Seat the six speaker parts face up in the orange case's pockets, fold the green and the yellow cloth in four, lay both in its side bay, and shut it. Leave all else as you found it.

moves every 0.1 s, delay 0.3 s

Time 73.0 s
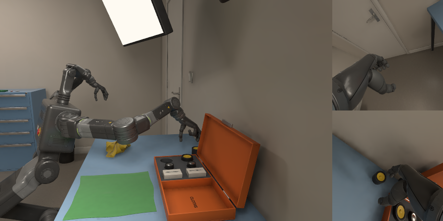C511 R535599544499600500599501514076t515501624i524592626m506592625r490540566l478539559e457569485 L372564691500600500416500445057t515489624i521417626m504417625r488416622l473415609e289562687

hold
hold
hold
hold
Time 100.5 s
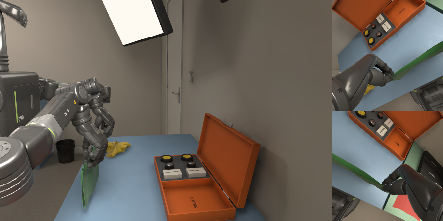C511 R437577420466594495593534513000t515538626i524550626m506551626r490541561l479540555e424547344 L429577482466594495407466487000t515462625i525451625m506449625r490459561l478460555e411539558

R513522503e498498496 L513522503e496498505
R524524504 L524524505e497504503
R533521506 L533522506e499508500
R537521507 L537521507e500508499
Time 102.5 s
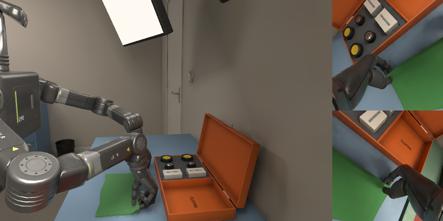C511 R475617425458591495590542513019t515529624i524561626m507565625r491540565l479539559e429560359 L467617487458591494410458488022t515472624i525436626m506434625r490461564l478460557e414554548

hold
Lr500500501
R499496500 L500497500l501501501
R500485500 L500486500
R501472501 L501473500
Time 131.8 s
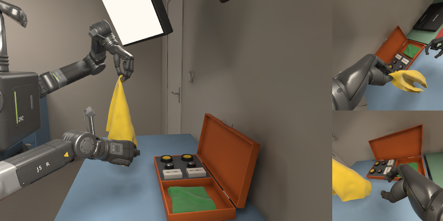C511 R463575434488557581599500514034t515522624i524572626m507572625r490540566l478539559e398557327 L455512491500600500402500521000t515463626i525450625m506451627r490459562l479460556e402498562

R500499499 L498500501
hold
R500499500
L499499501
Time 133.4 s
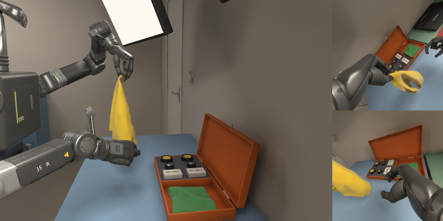C511 R463575434488557581599500514034t515522624i524572626m507572625r490540566l478539559e398557327 L454512492499600500402499521000t515463626i525450625m506451627r490459562l479460556e402498563

hold
hold
hold
hold
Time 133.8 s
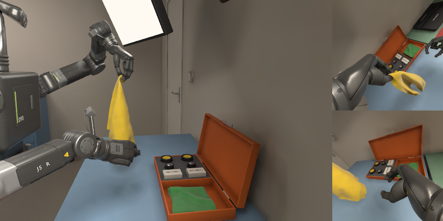C511 R463575434488557581599500514034t515522624i524572626m507572625r490540566l478539559e398557327 L454512492500600500402499521000t515463626i525450625m506451627r490459562l479460556e402498563

hold
hold
hold
hold
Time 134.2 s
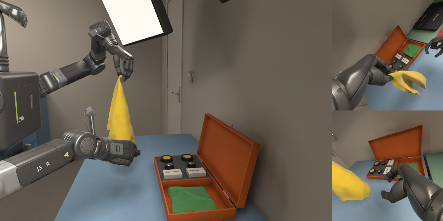C511 R463575434488557581599500514034t515522624i524572626m507572625r490540566l478539559e398557327 L454512492500600500402499521000t515463626i525450625m506451627r490459562l479460556e402498563

hold
hold
hold
hold
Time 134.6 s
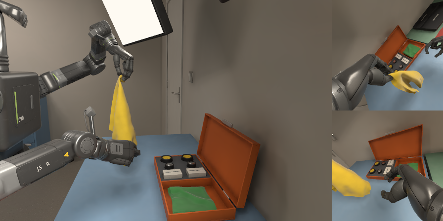C511 R463575434488557581599500514034t515522624i524572626m507572625r490540566l478539559e398557327 L454512492500600500402499521000t515463626i525450625m506451627r490459562l479460556e402498563

hold
hold
hold
hold
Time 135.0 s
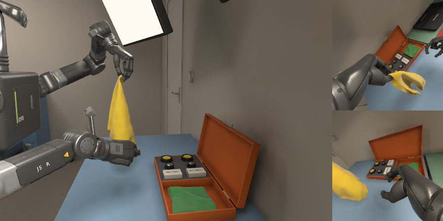C511 R463575434488557581599500514034t515522624i524572626m507572625r490540566l478539559e398557327 L454512492500600500402499521000t515463626i525450625m506451627r490459562l479460556e402498563

hold
hold
hold
hold
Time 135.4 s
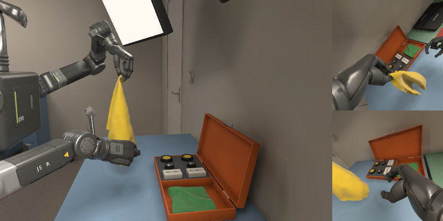C511 R463575434488557581599500514034t515522624i524572626m507572625r490540566l478539559e398557327 L454512492500600500402499521000t515463626i525450625m506451627r490459562l479460556e402498563

hold
hold
hold
hold
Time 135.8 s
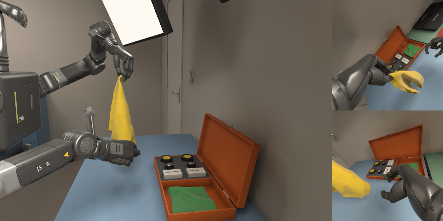C511 R463575434488557581599500514034t515522624i524572626m507572625r490540566l478539559e398557327 L454512492500600500402499521000t515463626i525450625m506451627r490459562l479460556e402498563

hold
hold
hold
hold
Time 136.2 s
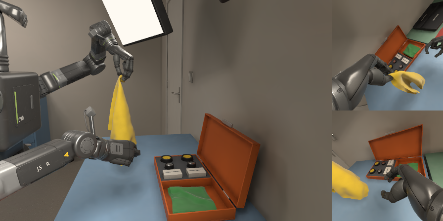C511 R463575434488557581599500514034t515522624i524572626m507572625r490540566l478539559e398557327 L454512492500600500402499521000t515463626i525450625m506451627r490459562l479460556e402498563

hold
hold
hold
hold
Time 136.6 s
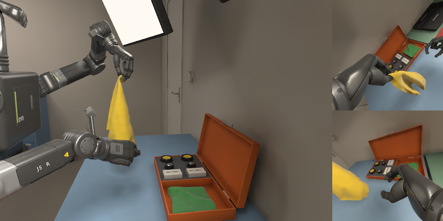C511 R463575434488557581599500514034t515522624i524572626m507572625r490540566l478539559e398557327 L454512492500600500402499521000t515463626i525450625m506451627r490459562l479460556e402498563

hold
hold
hold
hold
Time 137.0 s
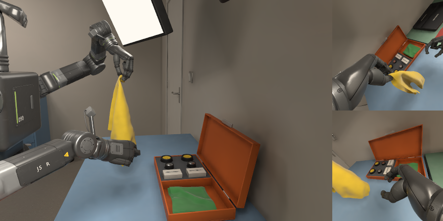C511 R463575434488557581599500514034t515522624i524572626m507572625r490540566l478539559e398557327 L454512492500600500402499521000t515463626i525450625m506451627r490459562l479460556e402498563

hold
hold
hold
hold
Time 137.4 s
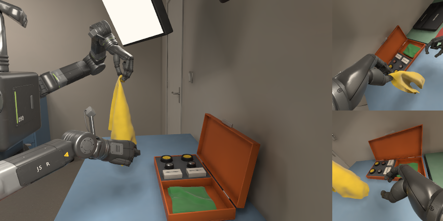C511 R463575434488557581599500514034t515522624i524572626m507572625r490540566l478539559e398557327 L454512492500600500402499521000t515463626i525450625m506451627r490459562l479460556e402498563

hold
hold
hold
hold
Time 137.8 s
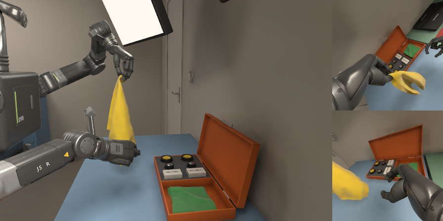C511 R463575434488557581599500514034t515522624i524572626m507572625r490540566l478539559e398557327 L454512492500600500402499521000t515463626i525450625m506451627r490459562l479460556e402498563

hold
hold
hold
hold
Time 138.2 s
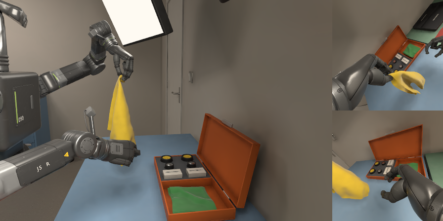C511 R463575434488557581599500514034t515522624i524572626m507572625r490540566l478539559e398557327 L454512492500600500402499521000t515463626i525450625m506451627r490459562l479460556e402498563

hold
hold
hold
hold
hold
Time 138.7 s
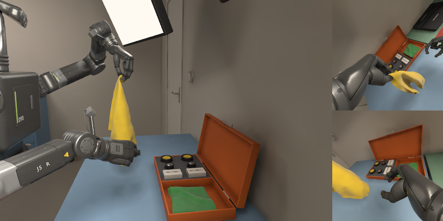C511 R463575434488557581599500514034t515522624i524572626m507572625r490540566l478539559e398557327 L454512492500600500402499521000t515463626i525450625m506451627r490459562l479460556e402498563

hold
hold
L501499500500493500500
L504499500500486500500
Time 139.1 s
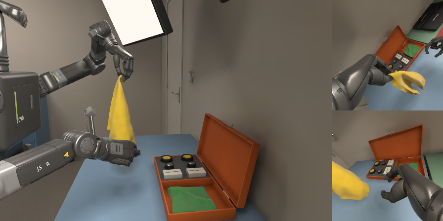C511 R463575434488557581599500514034t515522624i524572626m507572625r490540566l478539559e398557327 L454512492500600500402499521000t515463626i525450625m506451627r490459562l479460556e402498563

L505499500500482500500
R498498501t500501500i500498500m500499500 L505499500500481500500
R493494509i500499500 L506499500500481499500e505487488
R488490518 L506499501500481500500
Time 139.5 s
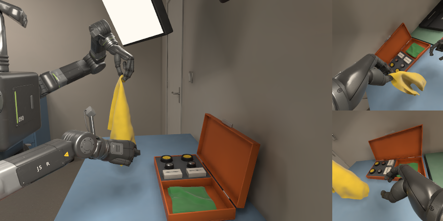C511 R463575434488557581599500514034t515522624i524572626m507572625r490540566l478539559e398557327 L456512492499600500400499508000t515463626i525450625m506451627r490459562l479460556e402496561

R483486524 L505499501500480500500e504486487
R481484527 L505499501500481500500e500481486
R480483529499501499500 L505499500501483500500e497478486
R480484528 L504499500501486500500e496480488
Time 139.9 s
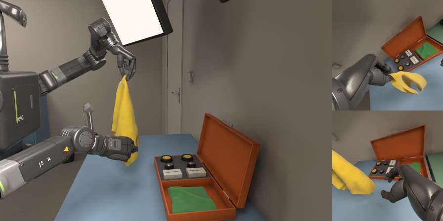C511 R460572439488557581599500514033t515523624i524570626m507571625r490540566l478539559e400558329 L458512492499600500402499480000t515463626i525450625m506451627r490459562l479460556e405492556

R483487524 L502499501500491499500e497488493
R488490517
R492494510
hold
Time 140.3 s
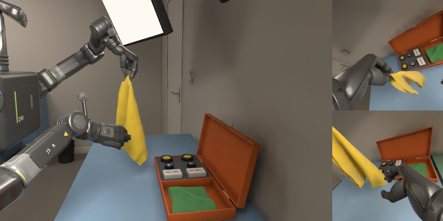C511 R452566450490558581599500513032t515523624i524571626m507571625r490540566l478539559e406565337 L461512491499600500409499458000t515462626i525450625m506451627r490459562l479460556e404483550

hold
hold
hold
hold
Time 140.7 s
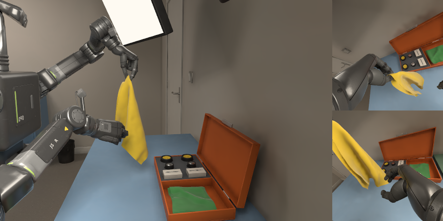C511 R450564454489558581599500513032t515523624i524571626m507571625r490540566l478539559e410568342 L461512492500600500410500457000t515462626i525450625m506451627r490459562l479460556e404482550

hold
hold
hold
hold
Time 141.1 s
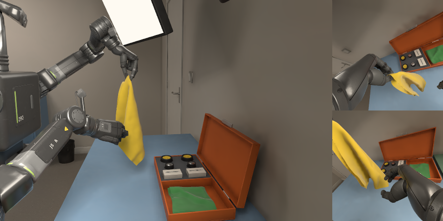C511 R450564454489558581599500513032t515523624i524571626m507571625r490540566l478539559e410568342 L461512492500600500410500457000t515462626i525450625m506451627r490459562l479460556e404482550

hold
hold
hold
hold
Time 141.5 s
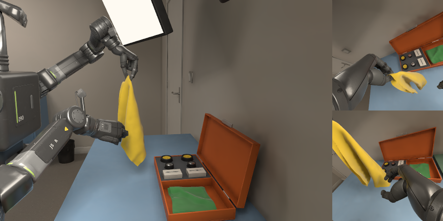C511 R450564454489558581599500513032t515523624i524571626m507571625r490540566l478539559e410568342 L461512492500600500410500457000t515462626i525450625m506451627r490459562l479460556e404482550

hold
hold
hold
hold
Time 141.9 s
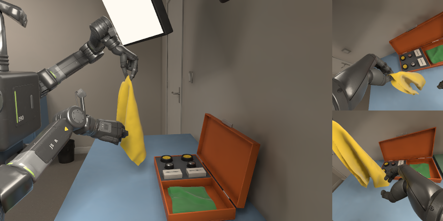C511 R450564454489558581599500513032t515523624i524571626m507571625r490540566l478539559e410568342 L461512492500600500410500457000t515462626i525450625m506451627r490459562l479460556e404482550

hold
hold
hold
hold
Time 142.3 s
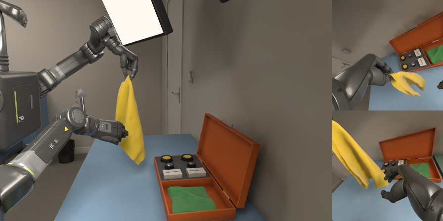C511 R450564454489558581599500513032t515523624i524571626m507571625r490540566l478539559e410568342 L461512492500600500410500457000t515462626i525450625m506451627r490459562l479460556e404482550

hold
hold
hold
hold
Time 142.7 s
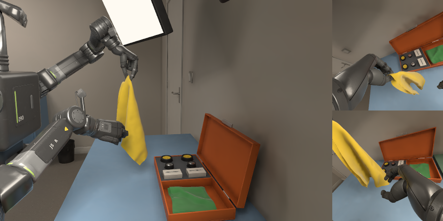C511 R450564454489558581599500513032t515523624i524571626m507571625r490540566l478539559e410568342 L461512492500600500410500457000t515462626i525450625m506451627r490459562l479460556e404482550

hold
hold
hold
hold
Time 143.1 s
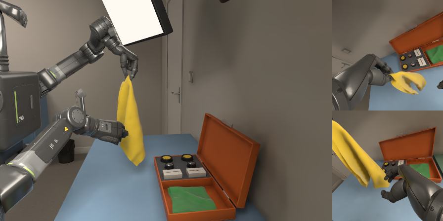C511 R450564454489558581599500513032t515523624i524571626m507571625r490540566l478539559e410568342 L461512492500600500410500457000t515462626i525450625m506451627r490459562l479460556e404482550

hold
hold
hold
hold
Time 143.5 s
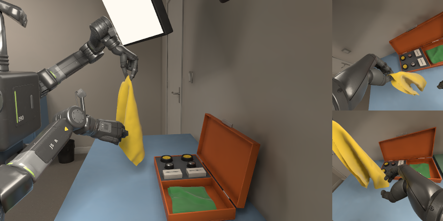C511 R450564454489558581599500513032t515523624i524571626m507571625r490540566l478539559e410568342 L461512492500600500410500457000t515462626i525450625m506451627r490459562l479460556e404482550

hold
hold
hold
hold
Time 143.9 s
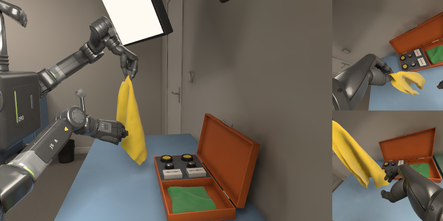C511 R450564454489558581599500513032t515523624i524571626m507571625r490540566l478539559e410568342 L461512492500600500410500457000t515462626i525450625m506451627r490459562l479460556e404482550

hold
hold
hold
hold
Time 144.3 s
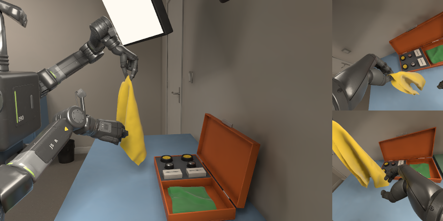C511 R450564454489558581599500513032t515523624i524571626m507571625r490540566l478539559e410568342 L461512492500600500410500457000t515462626i525450625m506451627r490459562l479460556e404482550

hold
hold
hold
hold
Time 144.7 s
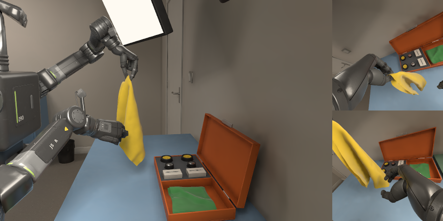C511 R450564454489558581599500513032t515523624i524571626m507571625r490540566l478539559e410568342 L461512492500600500410500457000t515462626i525450625m506451627r490459562l479460556e404482550

hold
hold
hold
hold
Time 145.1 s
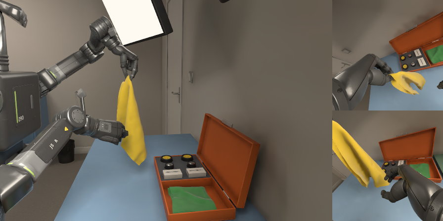C511 R450564454489558581599500513032t515523624i524571626m507571625r490540566l478539559e410568342 L461512492500600500410500457000t515462626i525450625m506451627r490459562l479460556e404482550

hold
hold
hold
hold
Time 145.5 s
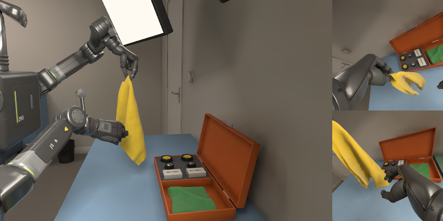C511 R450564454489558581599500513032t515523624i524571626m507571625r490540566l478539559e410568342 L461512492500600500410500457000t515462626i525450625m506451627r490459562l479460556e404482550

hold
hold
hold
hold
